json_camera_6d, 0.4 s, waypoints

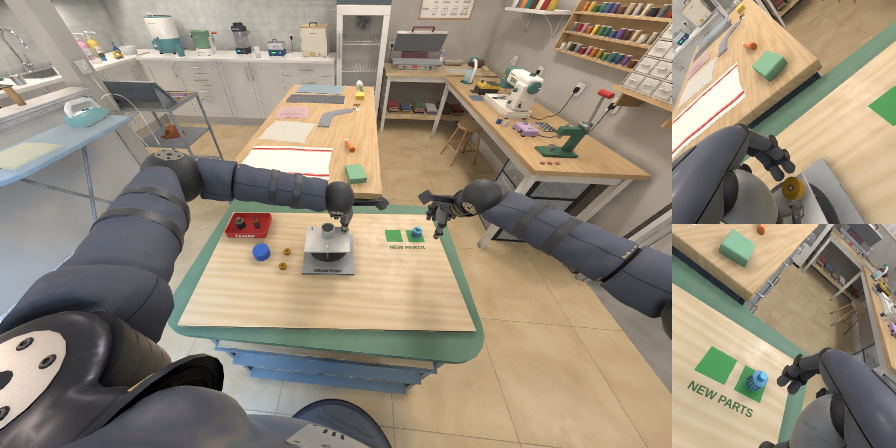R 294 5 672, 0 70 72, 12 -71 69, 59, tips 14 9 124, 24 84 126, 6 83 125, -10 40 66, -21 39 59. L 27 4 707, 0 70 72, -7 72 -70, 28, tips 15 -25 124, 24 -68 125, 6 -68 125, -10 -41 66, -21 -39 60. Base. Head 22 46. Camera 648, 0 -70 -72
{"right": {"position": [0.294, 0.005, 0.672], "rotation": [-0.993, -0.088, 0.083, 0.121, -0.711, 0.692], "gripper": 0.059, "thumb": [0.014, 0.009, 0.124], "index": [0.024, 0.084, 0.126], "middle": [0.006, 0.083, 0.125], "ring": [-0.010, 0.040, 0.066], "little": [-0.021, 0.039, 0.059]}, "left": {"position": [0.027, 0.004, 0.707], "rotation": [0.998, 0.044, -0.050, -0.067, 0.716, -0.695], "gripper": 0.028, "thumb": [0.015, -0.025, 0.124], "index": [0.024, -0.068, 0.125], "middle": [0.006, -0.068, 0.125], "ring": [-0.010, -0.041, 0.066], "little": [-0.021, -0.039, 0.060]}, "base": [0.000, 0.000, 0.000], "head": [0.385, 0.799]}

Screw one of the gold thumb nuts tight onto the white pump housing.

{"right": {"position": [0.294, 0.005, 0.672], "rotation": [-0.993, -0.088, 0.083, 0.121, -0.711, 0.692], "gripper": 0.059, "thumb": [0.015, 0.009, 0.124], "index": [0.024, 0.084, 0.126], "middle": [0.006, 0.084, 0.125], "ring": [-0.010, 0.040, 0.066], "little": [-0.021, 0.039, 0.059]}, "left": {"position": [0.028, 0.008, 0.711], "rotation": [0.832, -0.397, 0.388, 0.555, 0.597, -0.580], "gripper": 0.028, "thumb": [0.015, -0.025, 0.124], "index": [0.024, -0.068, 0.125], "middle": [0.006, -0.068, 0.125], "ring": [-0.010, -0.041, 0.066], "little": [-0.021, -0.039, 0.060]}, "base": [0.000, 0.000, -0.001], "head": [0.386, 0.799]}
